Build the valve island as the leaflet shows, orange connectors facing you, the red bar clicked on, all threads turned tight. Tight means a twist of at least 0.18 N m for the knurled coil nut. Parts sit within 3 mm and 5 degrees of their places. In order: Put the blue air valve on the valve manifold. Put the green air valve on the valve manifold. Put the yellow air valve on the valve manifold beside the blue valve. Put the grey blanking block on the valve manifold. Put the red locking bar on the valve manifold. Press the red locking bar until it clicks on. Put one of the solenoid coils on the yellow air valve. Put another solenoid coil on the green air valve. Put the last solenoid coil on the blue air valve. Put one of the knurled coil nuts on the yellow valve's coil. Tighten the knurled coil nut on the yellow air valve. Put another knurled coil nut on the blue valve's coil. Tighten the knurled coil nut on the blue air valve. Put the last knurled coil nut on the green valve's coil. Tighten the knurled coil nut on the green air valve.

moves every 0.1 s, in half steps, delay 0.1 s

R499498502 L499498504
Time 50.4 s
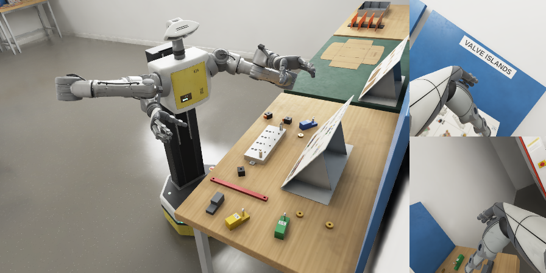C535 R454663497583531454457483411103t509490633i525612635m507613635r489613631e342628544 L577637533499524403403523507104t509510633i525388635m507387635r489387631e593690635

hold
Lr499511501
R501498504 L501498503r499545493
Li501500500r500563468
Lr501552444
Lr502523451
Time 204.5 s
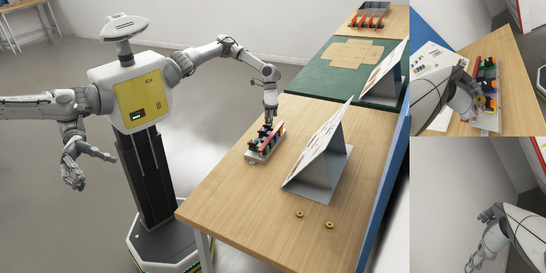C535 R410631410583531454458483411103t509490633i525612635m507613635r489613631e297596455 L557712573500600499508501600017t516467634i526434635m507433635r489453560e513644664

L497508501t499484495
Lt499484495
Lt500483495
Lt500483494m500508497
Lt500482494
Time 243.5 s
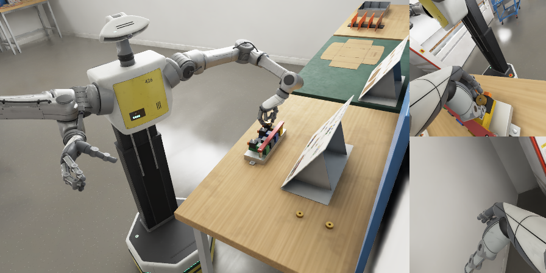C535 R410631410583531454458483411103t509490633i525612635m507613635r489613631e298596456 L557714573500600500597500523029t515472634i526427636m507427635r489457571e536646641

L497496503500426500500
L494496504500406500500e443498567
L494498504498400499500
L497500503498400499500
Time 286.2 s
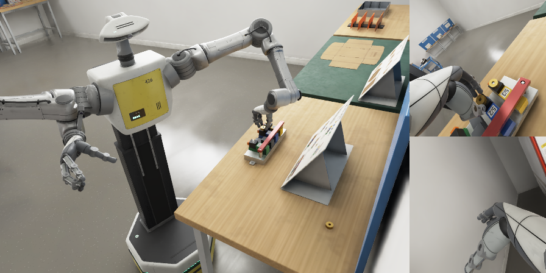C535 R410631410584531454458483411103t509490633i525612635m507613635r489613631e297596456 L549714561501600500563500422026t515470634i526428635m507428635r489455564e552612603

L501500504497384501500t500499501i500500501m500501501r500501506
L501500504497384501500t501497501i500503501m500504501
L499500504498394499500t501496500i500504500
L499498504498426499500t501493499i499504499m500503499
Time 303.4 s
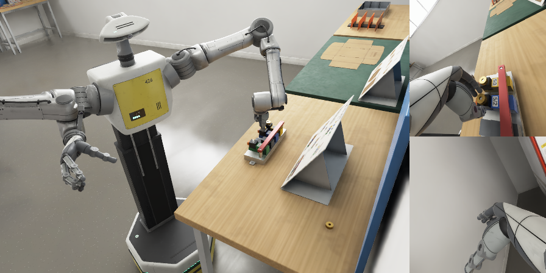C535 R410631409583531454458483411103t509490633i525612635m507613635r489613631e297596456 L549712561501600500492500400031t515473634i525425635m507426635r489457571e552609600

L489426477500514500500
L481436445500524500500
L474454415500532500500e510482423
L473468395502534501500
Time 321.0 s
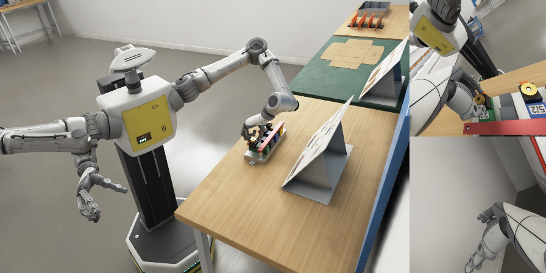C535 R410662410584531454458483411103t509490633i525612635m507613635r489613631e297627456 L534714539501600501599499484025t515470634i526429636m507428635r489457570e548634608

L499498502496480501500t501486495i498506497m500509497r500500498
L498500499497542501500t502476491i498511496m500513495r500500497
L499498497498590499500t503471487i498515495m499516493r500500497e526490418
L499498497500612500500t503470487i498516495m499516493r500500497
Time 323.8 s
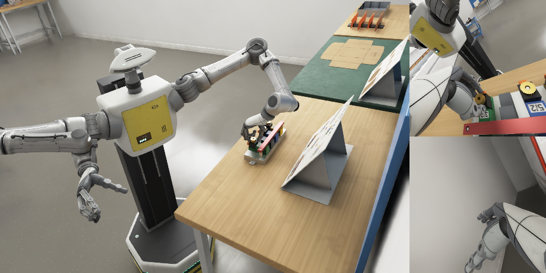C535 R410662410584531454458483411103t509490633i525612635m507613635r489613631e297627456 L534714539501600501599499483025t515470634i526429635m507429635r489457571e548635608

L499498502496478501500t502478492i498511496m500510495r500500497
L498498499496542501500t503470488i498515495m499515493r500500497
L499498497498590499500t503469487i498516495m499517493r500500497e525490420
L499498497500612500500t503469487m499517493r500500497
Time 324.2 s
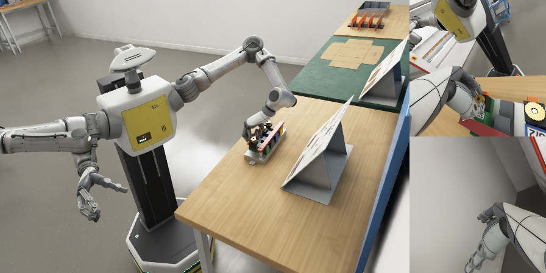C535 R410662410584531454458483411103t509490633i525612635m507613635r489613631e298627455 L534714539500600500600500501017t516465633i526432634m507430635r489457569e546635614

L497498497501616498500t503471487r500500497
L496498499503616499500t502474489i497513495m500516493r500500497
L496498501501616498500t501478492i497510497m500513495r500499497e510486421
L496498501501618498500t501482493i498508497m500511496r500499497
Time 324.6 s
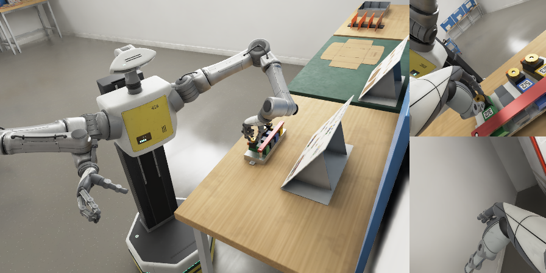C535 R410662409583531454458483411103t509490633i525612635m507613635r489613631e297628456 L534714539500600499571500429016t516464633i526434634m506430635r489457565e551634596

L496498501501618498500t500485495i499507498m500509497r500499497
L497498501503616499500t500487496i499506498m501508497r500499498e497482459
L497498501503616499500t500487496i499505499
L497498501501616498500t500486496m500508497r500498499
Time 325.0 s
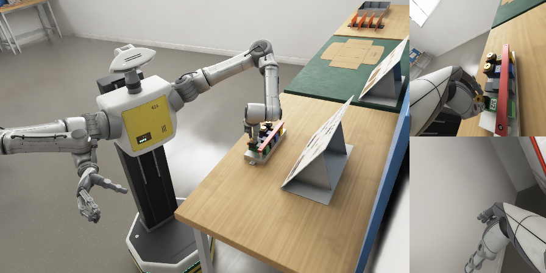C535 R410663409583531454458483411103t509490633i525612635m507613635r489613631e297627456 L534714539499600499496499400017t516465633i526433634m506430635r489455561e551630586

L497498501501604498500t500491497i499503499m500505498r500499499
L497498501501570498500t500498500i500501500m500501500r500501500e497488509
L499498502501536498500t500501500i500500499m500499500
L499498502i500499500
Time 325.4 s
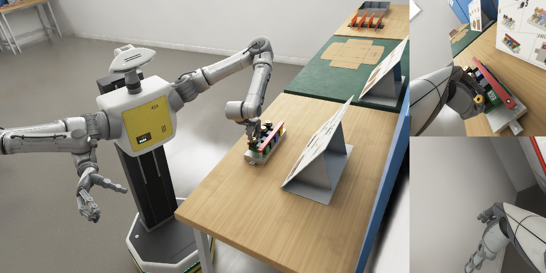C535 R409662410584531454458483411103t509490633i525612635m507613635r489613631e297628456 L534714538500600500433500426019t516466633i526433635m507430635r489454560e550628587

Lm500499500
Lt500500499i500499500m500499500
Lt500501500i500498500m500498500
Lt500502500
Li500499500m500499500
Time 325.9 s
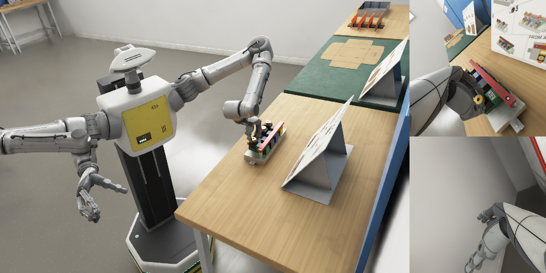C535 R410662409584531454458483411103t509490633i525612635m507613635r489613631e297627456 L534714538500600500429500430023t516468633i526431635m507428635r489455561e550627587

L499498502500470500500m500501500
L499498504497426501500t500501500i500499500m500501500r500501504
L499498502497396501500t500502501i500498501r500501506e505512487
L501498503499386502500r500501506
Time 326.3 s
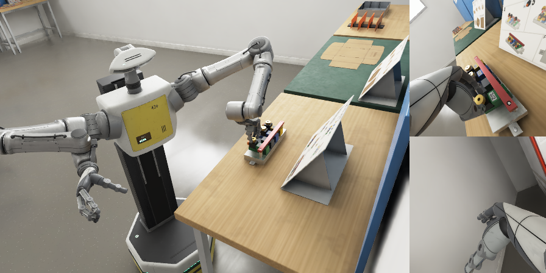C535 R409662410584531454458483411103t509490633i525612635m507613635r489613631e297627456 L534713539500600500447500415025t515469633i526430635m507428635r489456562e550628586

L501498503502384501500r500500505
L501500504499386502500r500500504
L501500504499386502500i500499500e500512544
L501498504499386502500m500499500r500500502
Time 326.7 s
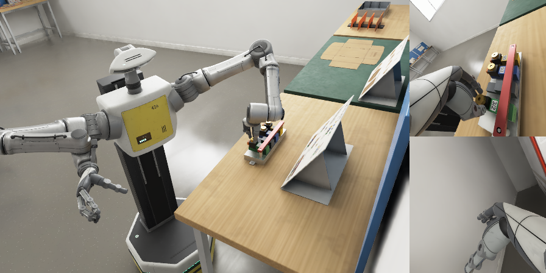C535 R410663409584531454458483411103t509490633i525612635m507613635r489613631e297628456 L534713539500600500526500403027t515471634i526428636m507428635r489457569e551632588

L499500504500386500500
L499502504498384499500t500499500i500502500m500501500
L501502504497384501500t501495500i500505500m500505500
L500500506497386501500
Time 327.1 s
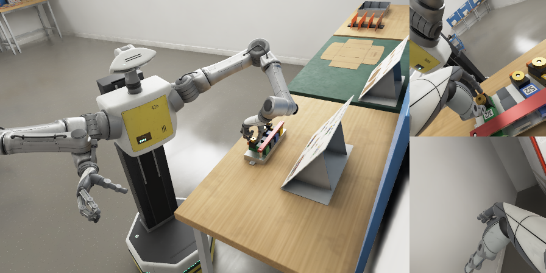C535 R410662409584531454458483411103t509490633i525612635m507613635r489613631e297628456 L534714539501600500588499453028t515471634i526427636m507427635r489457571e550634601

L499498504497412501500t501494499i499503499m500502499
L499498502497450501500t501486496i499506498m500505498r500500497
L497498501497512501500t501483494i499508497m500507496e503492486
L498498499498570499500t501488496i499506498m500505498r500500497
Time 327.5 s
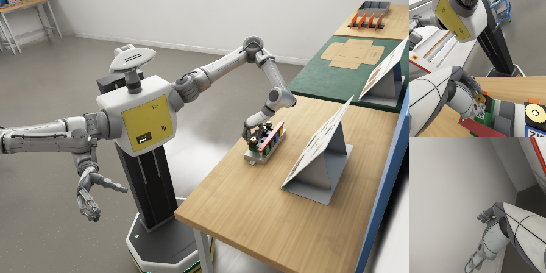C535 R410662410584531454458483411103t509490633i525612635m507613635r489613631e297628456 L534714539500600500599500512019t516466634i526431635m507430635r489457570e545636616

L498498499498604499500t500489497i499506498m500506498r500500497
L496498499500614500500t501486496i498508498m500508498r500500497
L496496501501616498500t501481494i498511497m499510497r500500497
L496496501501616498500t501481493r500499497e512488415
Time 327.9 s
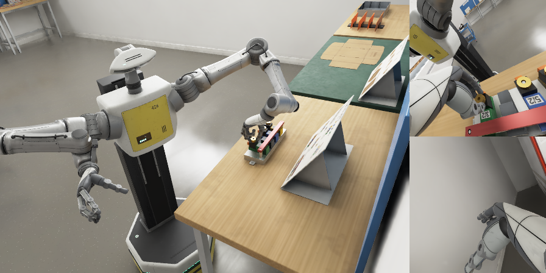C535 R410663409583531454458483411103t509490633i525612635m507613635r489613631e298627455 L534714539500600499588500453018t516465634i526432635m507431635r489456566e550634602

L498498499503616499500t501482494i499509497m500508496r500499497
L498498499501616498500t501485495i499507498m500506497r500499497
L497498501501616498500t500487496i499506498m500505498e499482453
L497496501501616496500t500488496r500499498
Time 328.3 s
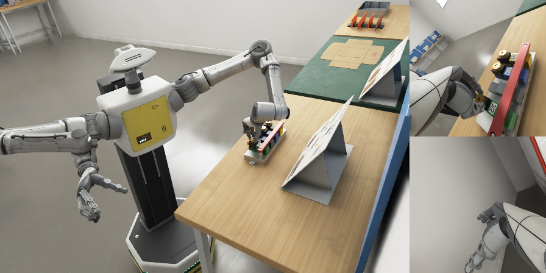C535 R410662409583531454458483411103t509490633i525612635m507613635r489613631e297628456 L534714539499600499525499403017t516465634i526432635m507432635r489455562e551632589

L497496501501616496500t500488496
L497498501501614498500t500489497i499506499m500505498r500499499
L497498501501588498500t500495499i500503499m500502499e494486511
L497496501501550498500t500501500i500500499m500500499r500501501
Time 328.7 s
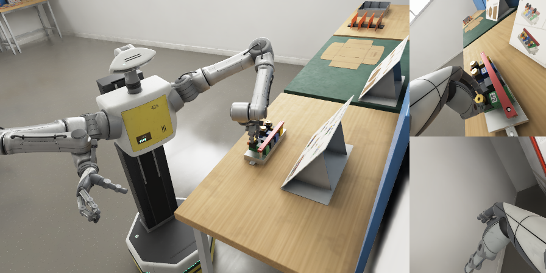C535 R410663409584531454458483411103t509490633i525612635m507613635r489613631e297627456 L534714539499600500446499416018t516466634i526432635m506432635r489454560e551629586

L499496502500490500500i500499500m500499500
L500496500500430500500
L502498501500396500500t500501500i500499500m500499500e507514481
L502500501500386500500t500501500i500498500m500498500
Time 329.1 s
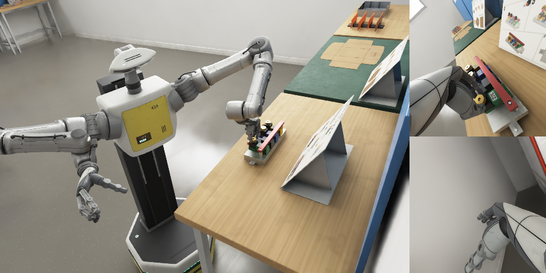C535 R409662410584531454458483411103t509490633i525612635m507613635r489613631e297628456 L534713539500600500447500415022t516468634i526430635m506430635r489455561e550628586

L501498504500384500500t500502500m500498500
L500498506499384502500e502516530
L501500504499386502500r500500501
L501500503497386501500t500501500i500499500r500501505
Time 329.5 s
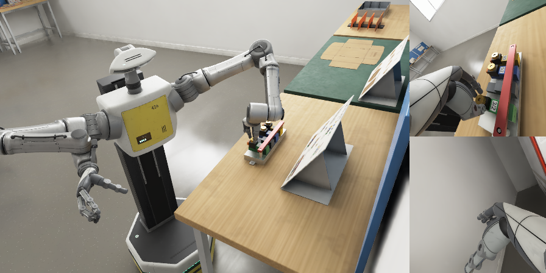C535 R410662409584531454458483411103t509490633i525612635m507613635r489613631e297627456 L534713539500600500526500403025t515469634i526429635m506428635r489455561e551631588

L501500504497386501500t500502500r500501506
L501500504499384502500t500501500i499500500m501500500r500501508
L498502506499384502500t501497500i500504500m501503500e479506586
L499500504497386501500m500504500
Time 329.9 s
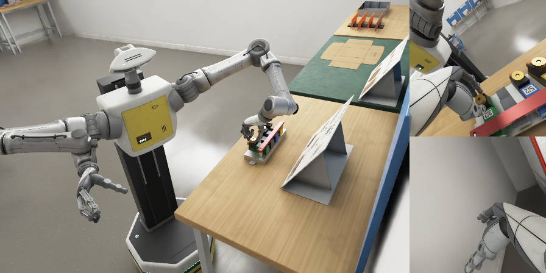C535 R410662410584531454458483411103t509490633i525612635m507613635r489613631e297627456 L534714539500600500588500453027t515471634i526428635m506427635r489457568e550635602

L497498503497412501500m500504500r500500501
L499498504497450501500t500495499i499502499m500502499
L499498502498510499500t501482494i498508497m500508496r500499497
L500498500498570499500t503470488i498513495m499514493r500500497
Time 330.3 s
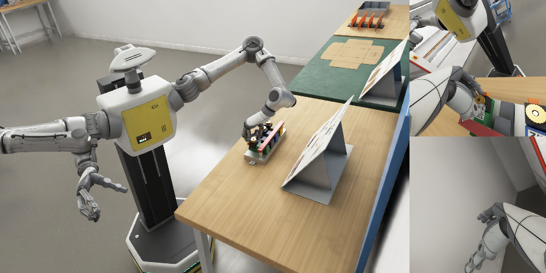C535 R410662410584531454458483411103t509490633i525612635m507613635r489613631e297627456 L534714540500600500599500512021t516468634i526432635m507430635r489457571e545635616

L499498497500604500500t503472489i498513496r500500497e530492407
L497498497500614500500t503472489i498514496m499516494r500500497
L496498499501616498500t502473489i498513496r500500497
L496498501501618498500t502474490i499512496m500515494r500500497e512488415
